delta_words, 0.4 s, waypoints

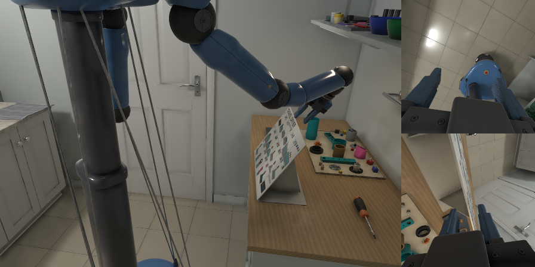R 417 435 1102, -43 84 33, -86 -49 13, 36. L -549 551 1318, 0 100 0, 100 0 10, 94. Base. Camera 1547, 0 42 91, 100 0 0

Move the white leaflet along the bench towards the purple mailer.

R left 28 down 55 away 20 tipaway 0 L right 0 B500500500
